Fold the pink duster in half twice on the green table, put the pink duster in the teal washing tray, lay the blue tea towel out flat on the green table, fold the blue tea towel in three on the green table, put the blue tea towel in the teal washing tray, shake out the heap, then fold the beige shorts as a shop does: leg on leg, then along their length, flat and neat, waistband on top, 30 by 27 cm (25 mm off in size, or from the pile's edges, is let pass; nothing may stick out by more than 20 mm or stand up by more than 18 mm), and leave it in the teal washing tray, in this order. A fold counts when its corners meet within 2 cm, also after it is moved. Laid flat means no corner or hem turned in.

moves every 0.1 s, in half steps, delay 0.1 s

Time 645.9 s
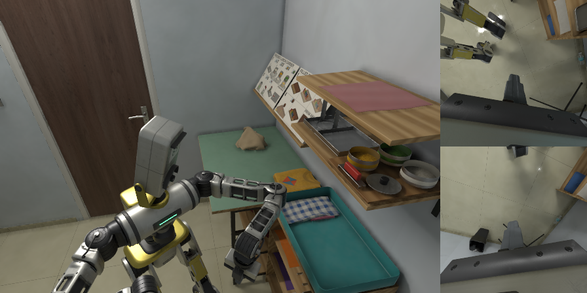C532 R451719326506599488573504568000e384682306 L509722373488599506588514454000e547677433

B531502582
B531503583
B532503583
L501500502 B532502582
B532502581
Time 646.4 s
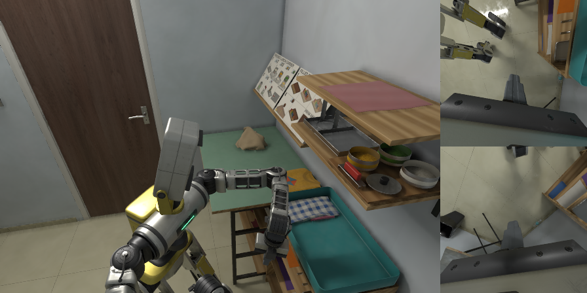C532 R495719329509599490548504587000e437682288 L535722390486599502598514483000e553677460

B531502580
B530502578
B529502575
B527502572
B526502568
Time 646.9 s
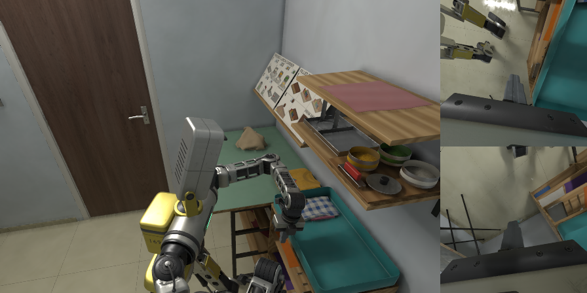C532 R534719343512599493520504598000e491682287 L554722414486599498598514513000e550677486

B524502563
B522501558
R499500498 L499500498 B520501552
B518501547
B516501541
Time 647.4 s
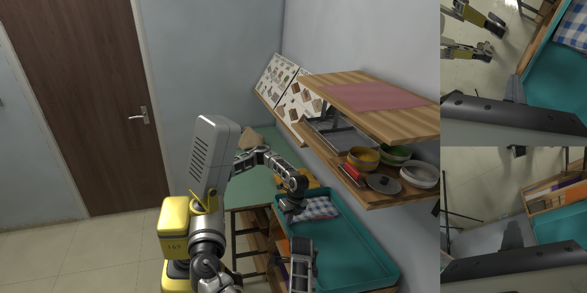C532 R561719362513599496496504600000e532682297 L563722436487599495592514536000e543677504

B513500534
B511500527
B508500520
B505500513
R499500498 L501500497
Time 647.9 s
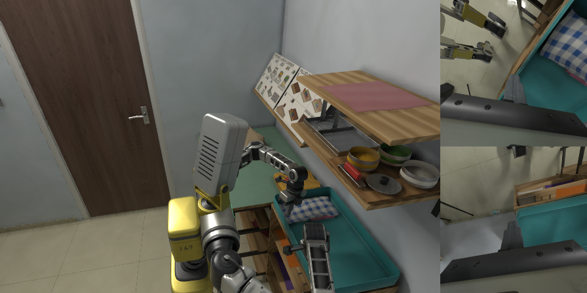C532 R573719374513599498484504599000e552682306 L566722448488599493587514547000e538677513

hold
hold
hold
hold
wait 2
B502500500
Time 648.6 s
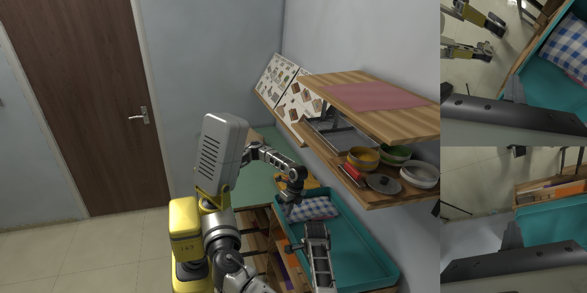C532 R573719375513599498483504599000e553682307 L567722448488599493587514548000e538677514

B503500500
B504500500
B505500500
B506500500
B506500500
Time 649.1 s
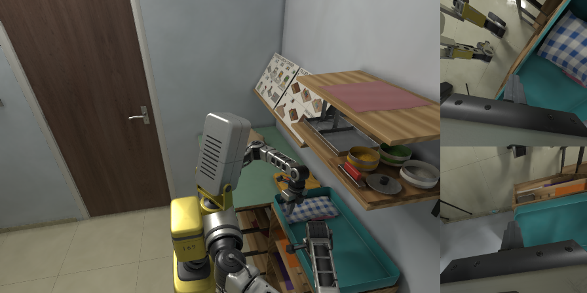C532 R575719375513599498483504599000e554682307 L569722448488599493587514548000e539677514

B507500500
B508500500
B508500500
B509500500
B510500500
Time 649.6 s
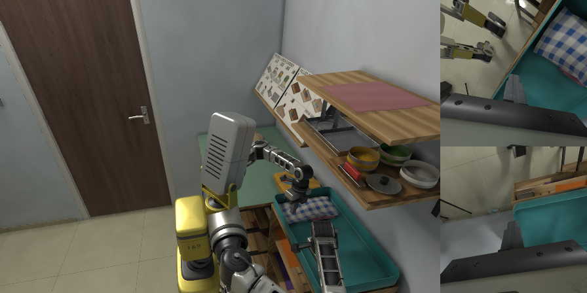C532 R579719376513599498483504599000e558682308 L573722449488599493587514548000e543677515

B510500500
B510500500
B510500500
B510500500
B511500500
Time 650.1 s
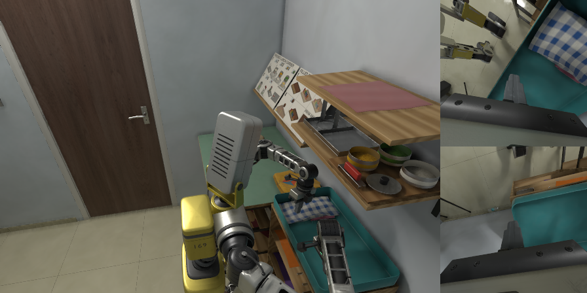C532 R585719376513599498483504599000e564682309 L578722450488599493587514548000e549677515

B511500500
B510500500
B510500500
B510500500
B509500500
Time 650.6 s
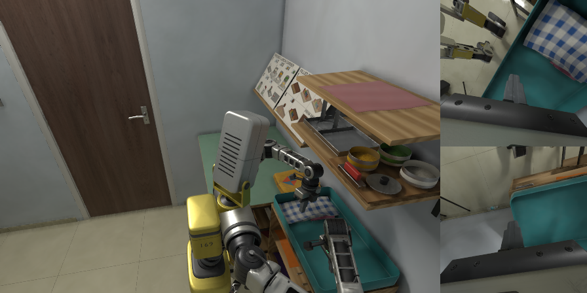C532 R591719377513599498483504599000e569682310 L584722451488599493587514548000e554677516

B509500500
B508500500
B507500500
B507500500
B506500500
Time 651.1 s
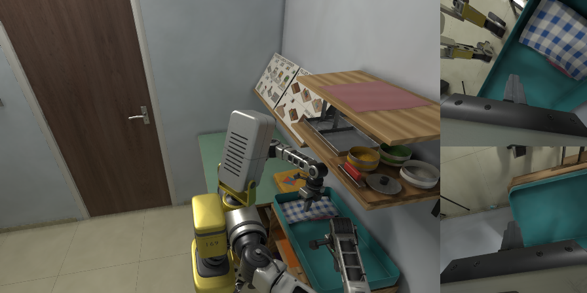C532 R595719378513599498483504599000e574682310 L588722452488599493587514548000e559677517

B505500500
B504500500
B503500500
B502500500
hold
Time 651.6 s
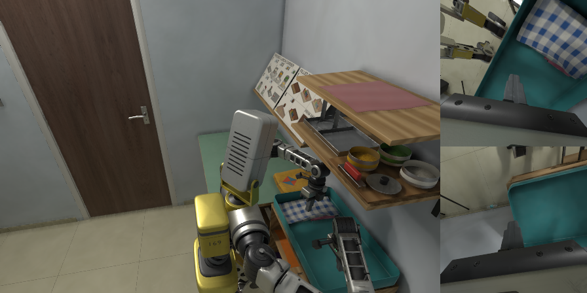C532 R597719379513599498483504599000e577682311 L591722452488599493587514548000e561677517

hold
hold
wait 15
L499504503502494499500
L497510508502486499500
L495516513503478497500
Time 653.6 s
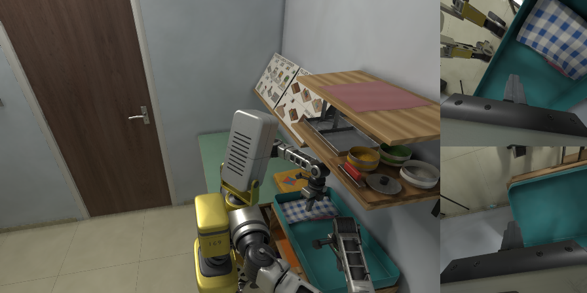C532 R597719378513599498483504599000e577682311 L591723452489599494585513551000e562677518

L494520516503472497500
L494524516504470498500
L495526518506468498500
L493526518505468496500
L493528518505468496500
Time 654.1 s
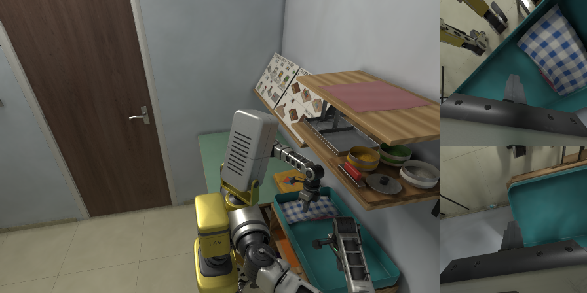C532 R598719379513599498483504599000e577682311 L589729457493600495569509572000e558680522

L493530518505468496500
L493530518505468496500
L492530521505466496500
L492532521506466498500
L493532518503468497500
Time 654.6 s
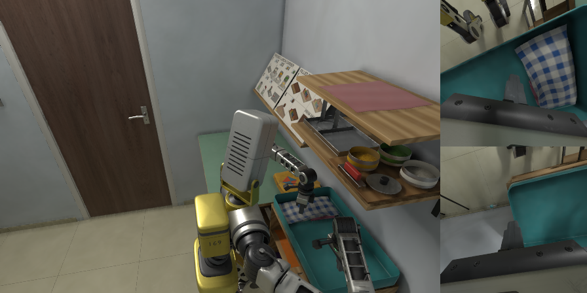C532 R597719379513599498483504599000e577682311 L587737462498600498543503590000e553683526

L493532518503468497500e484504513
L490534522503468497500e480508515
L490532522502468495500e476512519
L488534523499468494500
L490536522499468494500
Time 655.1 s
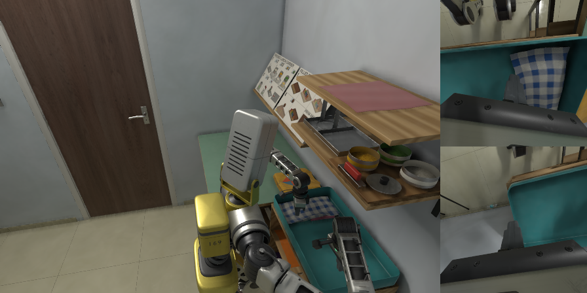C532 R597719379513599498483504599000e577682311 L584746468502600500513500599000e548686530

L492540521500466496500
L493542518500468496500
L495542513500476496500
L497540508499484498500
L500534504499492498500
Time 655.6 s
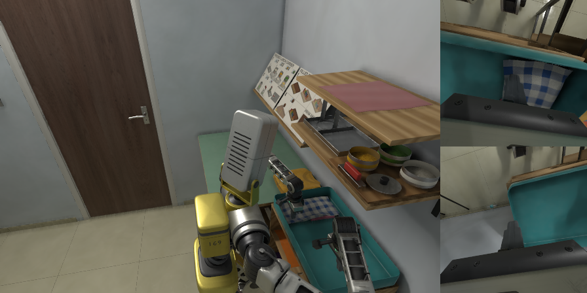C532 R597719379513599498483504599000e577682311 L582757473506600501486500599000e542691533

L501526502
L500514500
hold
hold
L497504499
L495504498
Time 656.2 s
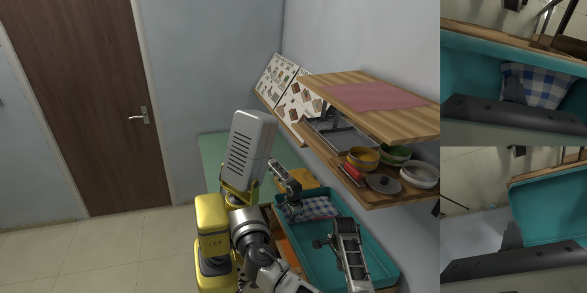C532 R597719379513599498483504599000e577682311 L582761473508600501484500599000e542693533

L490504498
L487504499
L487504499
L488504498501500502500
L488504498
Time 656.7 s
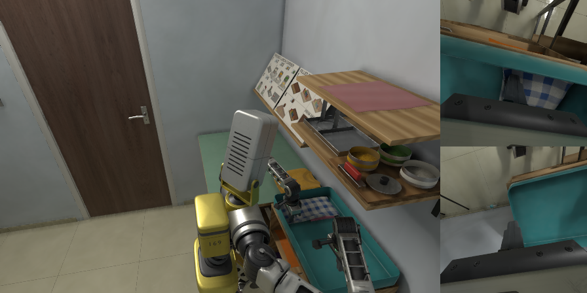C532 R597719378513599498483504599000e577682311 L580762473508600501484500599000e541693534

hold
hold
L496504500
hold
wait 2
L498490501
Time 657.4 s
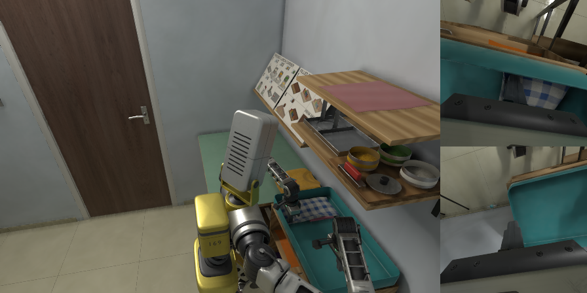C532 R597719378513599498483504599000e577682311 L579762472508600501484500599000e541694534

L498476501
L502460499
L507452497e507474501
L519450494499500503500
L530454489500500504500
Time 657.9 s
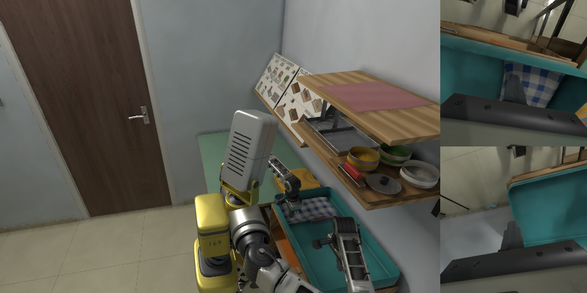C532 R597719379513599498483504599000e577682311 L580753472507600501484500599000e541690534

L540460482
L545466478499500503500
L544474481
L539482483
L531488486501500502500
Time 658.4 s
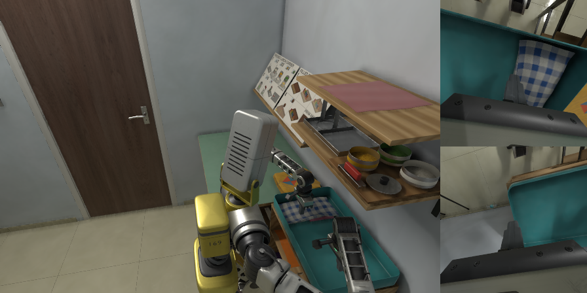C532 R598719379513599498483504599000e577682311 L591743467504600500484500599000e550686529

L524494490
L513498494
hold
hold
L513500494500496496500
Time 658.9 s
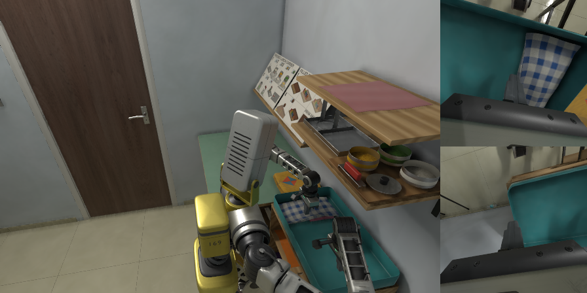C532 R597719379513599498483504599000e577682311 L595742465503600501484500599000e554686525

L529502487501490493500
L543504484502484490500
L552506484503480488500
L561508484504478485500e530498468
L566510487504476483500e529500466
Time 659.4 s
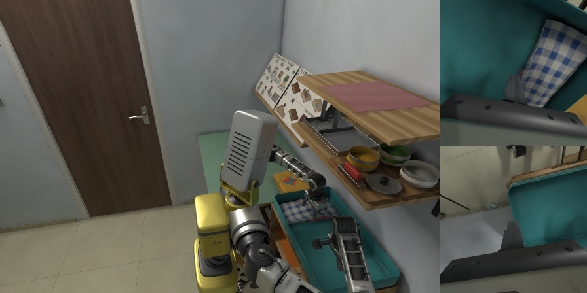C532 R597719379513599498483504599000e577682311 L606743462511599504471500596000e558686521

L567510493504474483500e524502470
L565514500504476483500
L568514505504476483500
L568516510504478483500
L562518512504480485500
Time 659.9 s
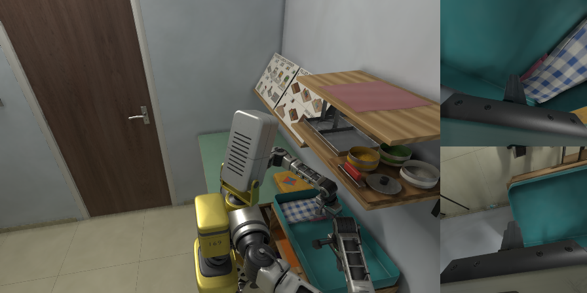C532 R597719378513599498483504599000e577683311 L624746461525596512449503586000e565687512

L553516512505484487500
L542514510504488489500
L529510507503492492500
L515506504
hold
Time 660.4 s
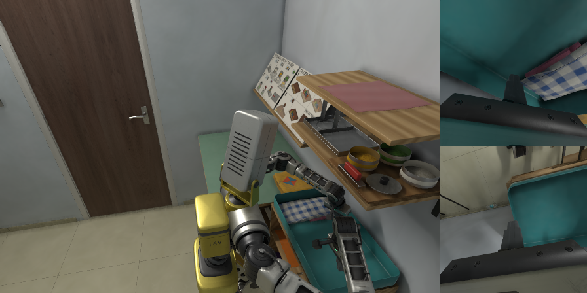C532 R597719379513599498483504599000e577682311 L636750464532593518440505580000e569690506

hold
hold
L503500503500506500500
L509502505501514502500
L515504509501522502500
L519506509501530502500e500492504
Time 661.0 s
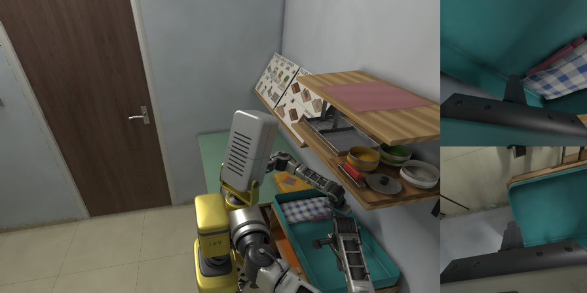C532 R597719379513599498483504599000e577682311 L637750465532593517444504583000e569690506

L520506511503532503500
L520504511503534503500
L518506512502534504500
L518506512501532502500
L515504509503524501500
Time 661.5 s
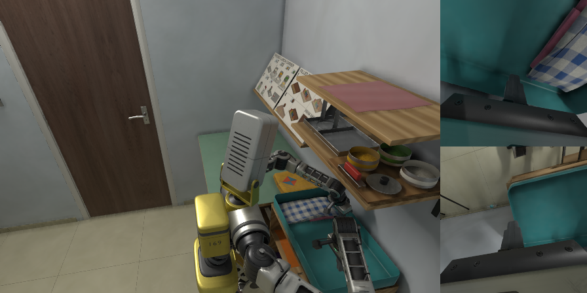C532 R597719379513599498483504599000e577682311 L642752468534594509471501596000e568689507

L509502505503516501500
hold
hold
hold
L500500509500500500510
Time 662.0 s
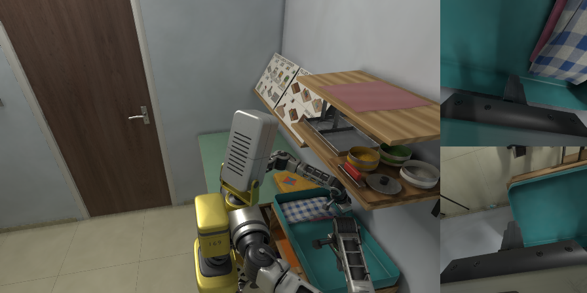C532 R597719379513599498483504599000e577682311 L644753469534594506484500599000e568690507

L498498516500500500513
L496496526499500498500
L496496532499500498508
L496500537499500498500
L497504534499500498505
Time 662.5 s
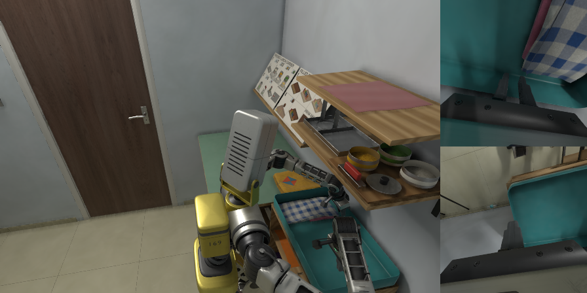C532 R597719379513599498483504599000e577682311 L644752474535594506484500599021e565690511

L498512531
L500518526
L503520516
L502516506
hold
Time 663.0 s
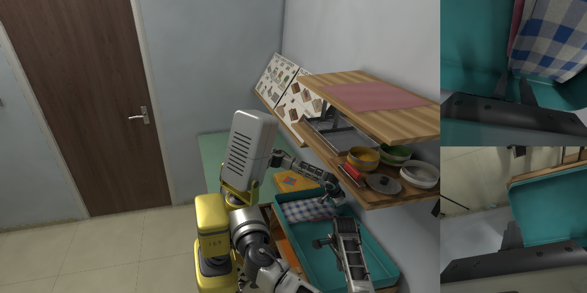C532 R597719379513599498483504599000e577682311 L644755482535593505484501599026e563691515

L500502500
hold
hold
L499506503502500499497
L499514503
L499516503
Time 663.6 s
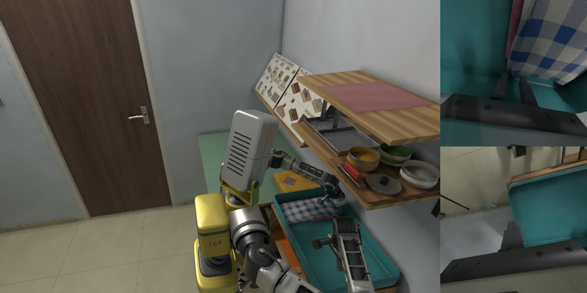C532 R597719378513599498483504599000e577682311 L644757482536593506484500599023e563692514

L501514502e503502497
Le500494500
L500502500
hold
hold
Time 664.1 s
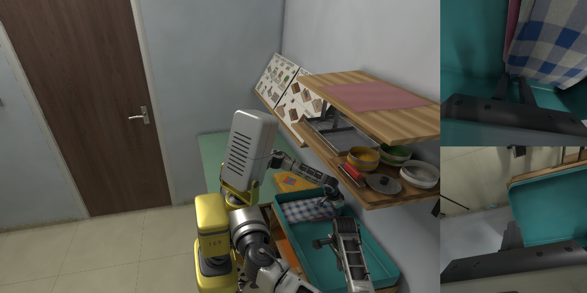C532 R597719379513599498483504599000e577682311 L643760482536593506484500599023e563692514

L499500498500500500496
L500500496500500500490
L500500496500500500496
L500500496
L500500496500500500497
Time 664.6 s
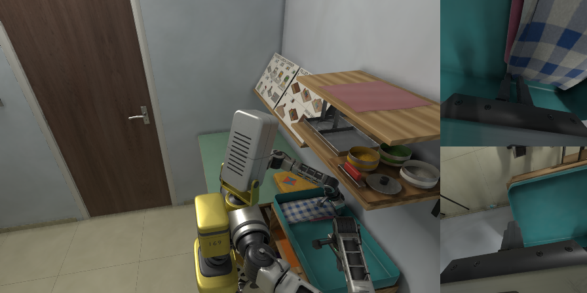C532 R597719379513599498483504599000e577682311 L643760482536593506484500599015e563692514

L500500496500500500493
L501500497
L501500497498500501497
L501500497
L500500496
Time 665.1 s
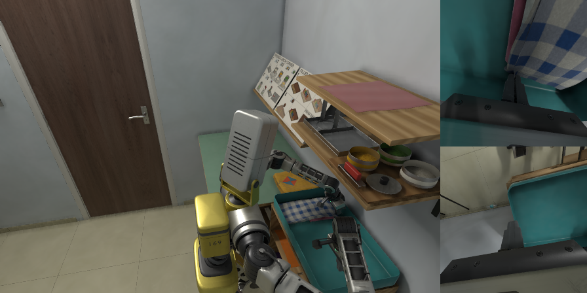C532 R597719379513599498483504599000e577682311 L644760481535593505484501599001e563693513

L500500496
L500500496
hold
L502502499
hold
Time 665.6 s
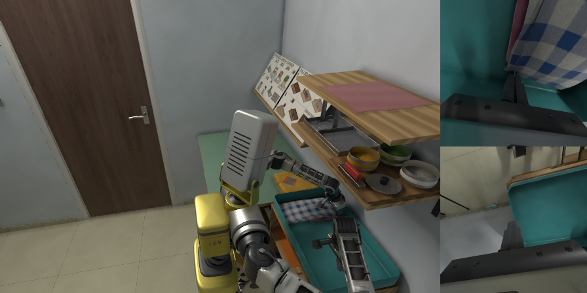C532 R597719379513599498483504599000e577682311 L644760480535593505484501599001e564693513

L500500500
hold
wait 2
L500498500507500501500
L499494498515500500500
L501490497522500499500
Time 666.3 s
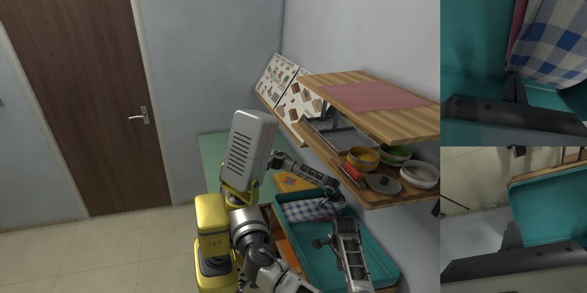C532 R597719379513599498483504599000e577682311 L644760480535593507484499599001e564692512

L499488498524502500500
L499488498527502501500
L500488500531500502500
L500488500531500502500
L499490498531502502500
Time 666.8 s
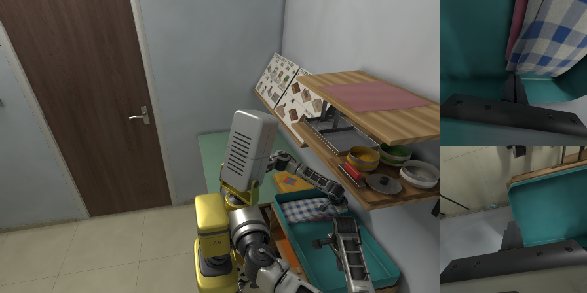C532 R597719379513599498483504599000e577682311 L644757479535589529484475596001e569690506

L499490498530502500500
L497490499530502500500
L497490499531502502500
L499492498531502502500
L500492500531502502500e513496459
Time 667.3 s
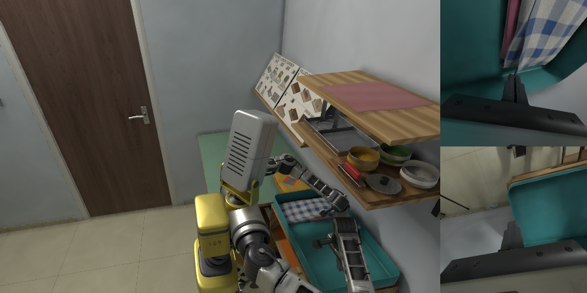C532 R597719379513599498483504599000e577682311 L643754479535577553487448585001e573689496

L498490501531504502500e512496462
L498488501531504502500e510500463
L499490503531502502500
L497490503531502502500
L497490503529504502500
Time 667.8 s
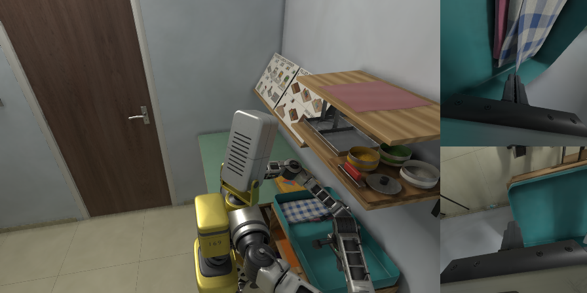C532 R597719379513599498483504599000e577683311 L643751479536559572490426566001e576689485

L498490501529504502500
L498488501532504504500
L498488501532504504500
L496490502529504502500
L498490501527502501500
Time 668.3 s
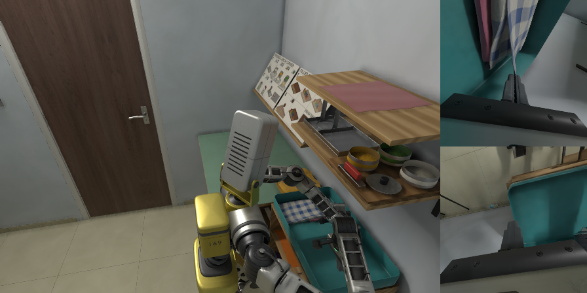C532 R597719379513599498483504599000e577682311 L642748480537537585494409542001e577692477

L498492501523502503500
L498494501519502503500
L498494501513502501500
hold
hold
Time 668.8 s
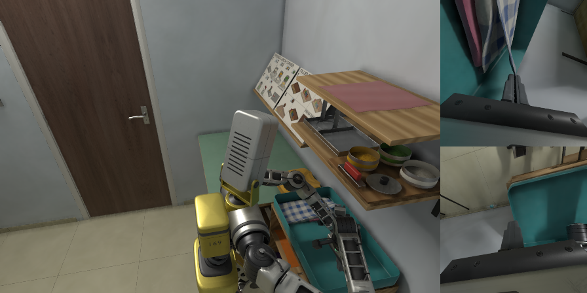C532 R597719379513599498483504599000e577682311 L642746480539520590496403523001e577695472

hold
L500494504507502501500
L497488508514502503500
L496482511519502503500
L496480511523504503500
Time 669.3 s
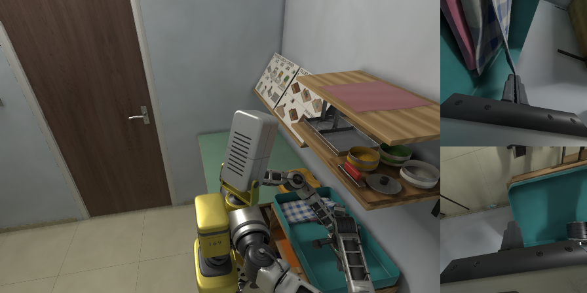C532 R597719379513599498483504599000e577683311 L641744481540514591497401516001e577695472

L498480510528506505500
L499486507526504504500
L500496500510502502500
L500506496493498499500
L501516493479496496500
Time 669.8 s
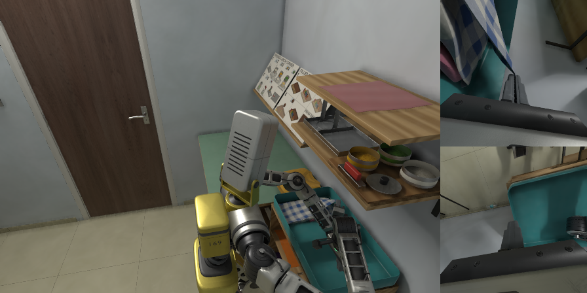C532 R597719379513599498483504599000e577683311 L641741483543500591501400500001e577696471

L502524490472496495500
L504528489470496496500
L505528487470496496500
L504526489470496496500
L503522492470496496500
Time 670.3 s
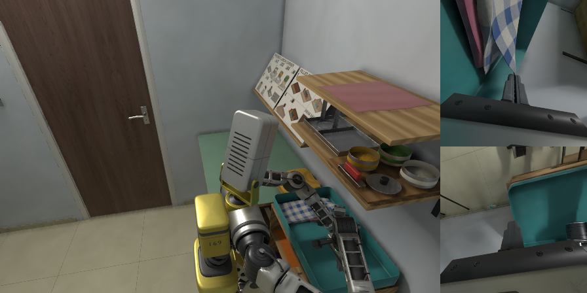C532 R597719378513599498483504599000e577683311 L642747480539522589496403526001e576696472

L503522492471496498500
L503522492469496498500
L504522494469496498500
L504520494471496498500
L502522495473494499500
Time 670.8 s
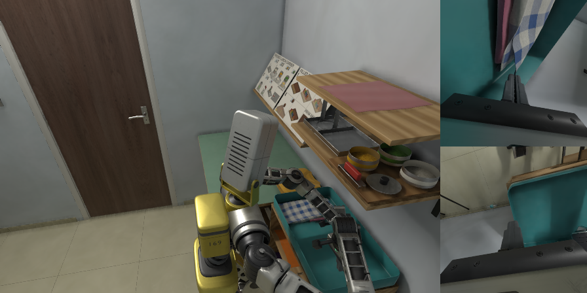C532 R597719379513599498483504599000e577683311 L643753478536546581492415552001e576695477

L501520497476496500500
L502516499482496499500
L502510499487498499500
hold
L500502500
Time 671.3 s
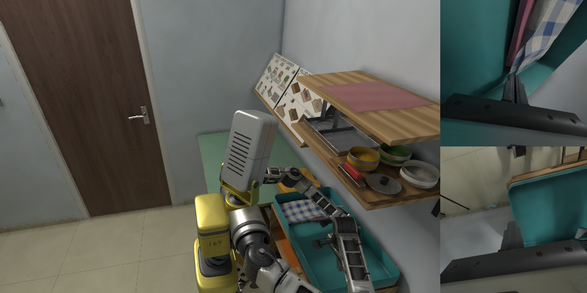C532 R597719378513599498483504599000e577683311 L643757477534559573489425566001e576696481

hold
hold
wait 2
R502502506503494497500 L500498500493498499500
R504504514506488493500 L500498500487498499500
R507506521509482492500 L501498502480500498500
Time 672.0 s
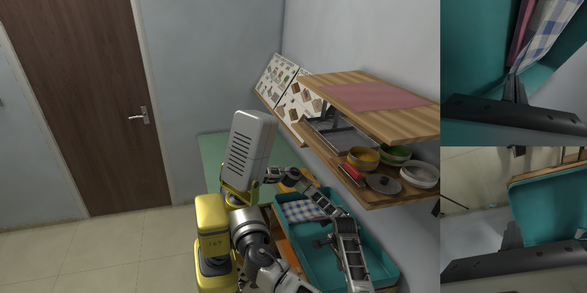C532 R598719379514599499482504598000e577683311 L643758477534561572489427567001e576696482

R510508528510478489500 L501498502475500498500
R511510536514474487500 L501498502471498499500
R512512543514472487500 L500498500469498498500
R515514544513472485500 L500498500469498498500e488490542
R514516548515472485500 L500500500469498498500
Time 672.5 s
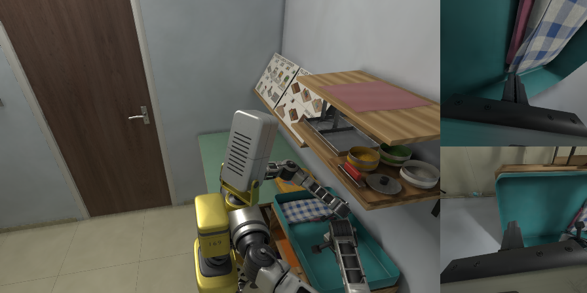C532 R600722387523596514461496592000e576685311 L643757477534576556487445583001e574693493

R514518553516472487500 L500500500471498498500
R515518555514472487500 L498502501471498498500
R517522560513472485500 L500502500472500497500
R519526564515472485500 L500500500474500496500
R521528569516474487500 L500500500475500498500
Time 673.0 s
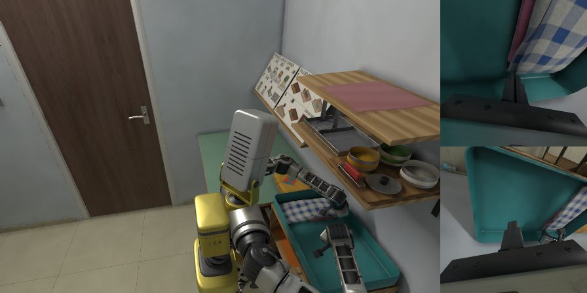C532 R605727402529590533437492577000e578691314 L643757477536587533485470594001e569693504

R521530574514474487500 L498502501477500497500e484500529
R521532578514474487500 L498502501477500497500
R523532577514474487500 L501500502477500497500
R523532577513474485500e516528541 L501500502477500497500
R521532578513474485500e516524543 L498502501477500497500
